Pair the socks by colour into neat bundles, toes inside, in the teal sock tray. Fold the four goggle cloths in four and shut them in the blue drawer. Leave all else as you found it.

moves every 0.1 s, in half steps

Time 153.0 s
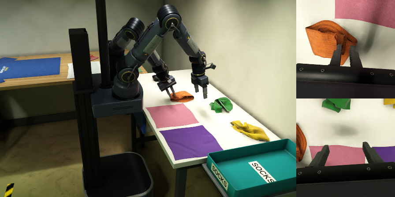C527 R580663585519598508537500407079e526550546 L543688632541591512413542475018e484571597

L464500499496498516500
L470490500494498515510e570418645
L482476504494496511500e579418698
L484464512494494511512e560442696
L482462520496492512500e529464657
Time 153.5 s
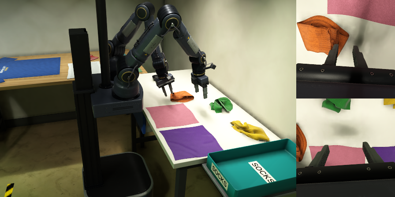C527 R580663585519598508537500407079e526550546 L537684633529595509410531470033e499553636

L479464525496490512511
L481472540496484512500
L479478559496476512509
L480484571493472508500
L483486573493470505508
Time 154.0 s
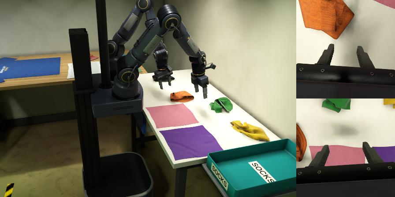C527 R580663585519598508537500407079e525550546 L533676646518598509414520453053e497548662

L482488575491468504500
L483492573492468502507
L485492574490468501500
L486494572491468500507
L486494572491466500500
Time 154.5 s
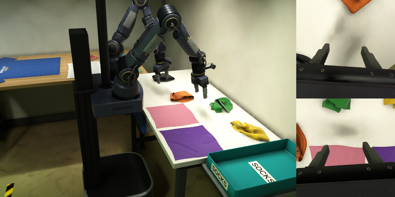C527 R580663585519598508537500407079e525550546 L529674666514599505433513427076e489546680

L488494569491468500507
L490496569492468498500
L491496568492468498507
L489496567492468498500
L490498565492468498505
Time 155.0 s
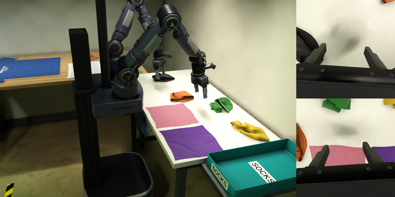C527 R580663585519598508537500407079e525550546 L526673683514599501456507411090e480546693

L491500563495466497500
L493500560496468495505
L495500559496468495500
L497500560497468494504
L499500556497468494500
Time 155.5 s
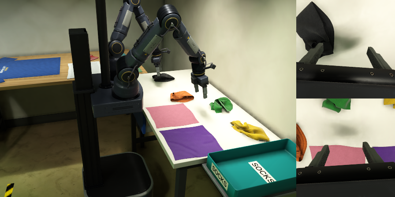C527 R580663585519598508537500407079e525550546 L525673702518598501489503401103e474548700

L498500554498468492504
L499502552498468492500
L498502554498468492500
L501502544499474493500
L500502530500480496500
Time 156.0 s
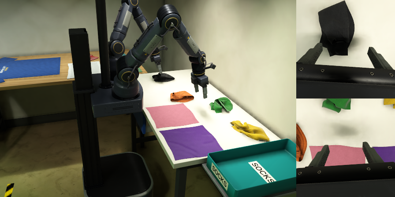C527 R580663585519598508537500407079e525550546 L525674717524597505518500402107e472549704

L499500515501488498500
L499498506501496498500
hold
hold
hold
hold
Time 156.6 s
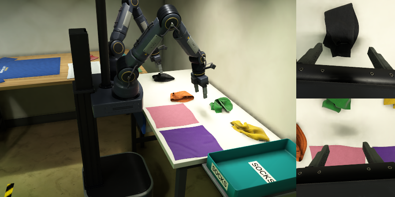C527 R580663585519598508537500407079e525550546 L525674719525597506524500403107e472550704

R492500514501502498504
R486500534501502498509 L500498500
R478502554501502498500 L502500501
R474506565500504496515 L504502502501500498500
R471510571 L505502503501498498500
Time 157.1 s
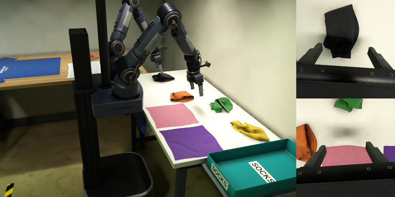C527 R576664596521597508535500406093e526549554 L525674719526596506524500403107e473550705

R472514573502502496506e512504554 L506502506499498497500
R471518571502504496500 L509502505
R472520569501504498506 L509504505501498498500
R472524569501502498500 L509506505
R472526569501502498505 L512506504501498498500
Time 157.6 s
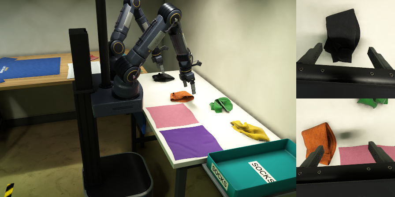C527 R568670618524597508532500405110e528550571 L528676721527596507525500403107e475551706

R472528569501504498500 L513508505
R473530567 L513510505502498496500
R477536560500502500500 L515518506502496496500
R478542554 L515526506
R483538541503502499500 L512524504499498497500
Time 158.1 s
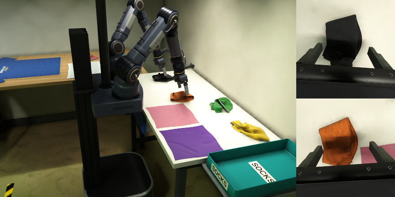C527 R561680635525597507529499404110e528557592 L533682723529595508528500404107e481555707

R486528526 L508518502
R492514511 L504508500
R497504501500500500500
hold
hold
R498498499
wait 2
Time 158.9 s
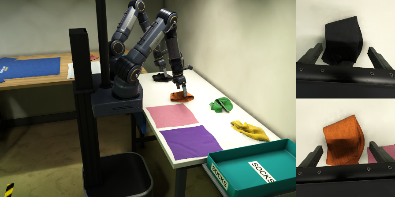C527 R560683638525597507529500404110e527559598 L534684724530595508528499404107e482558709

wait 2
R499504497 L499502497
R499510497 L499508497
R499518497 L499516497
R499522497 L499522497
R499524497 L499524497
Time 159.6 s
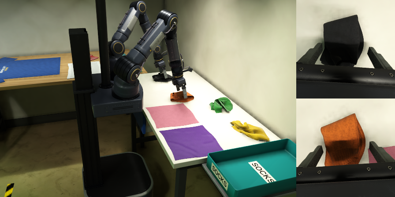C527 R560687638525597507529500404110e528561601 L534687724530595508528499404107e485560709

R499524497e508518514 L499522497
R499524497 L499524497
R499522497 L499522497
R498518499 L497518496
R497514496 L497512496
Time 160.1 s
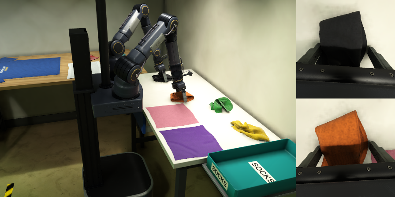C527 R560694638525597507528500404110e529566605 L534694723530595508528499404107e490564711

L499504497
L499502497500500500503
hold
hold
hold
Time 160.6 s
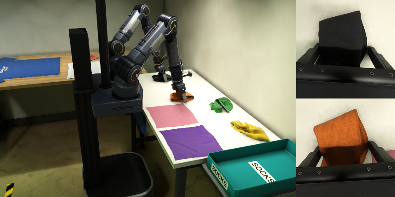C527 R560695638525597507529500404110e529566606 L534694723530595509528500404110e491565710

hold
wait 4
R500500500500500500497 L497502496500500500497
hold
hold
R496498498500500500496 L497502496498500499497
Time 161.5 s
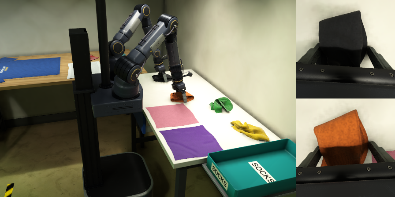C527 R560695638525597507529500404107e529567606 L534694723530595510528501404107e492565709

hold
R498498499500500500497 L497500496497500501497
hold
R499500497500500500497 L499502497498500499497
hold
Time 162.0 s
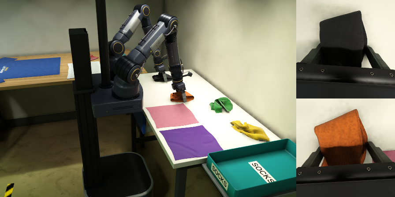C527 R560695638525597507529500404100e529567606 L534694724530595509529501404099e491565710

R499498497501500498497 L498502495498500499497
hold
R498498499500500500497 L498502495497502501497
R499500497
R499500497500500500497 L498502495498500499497
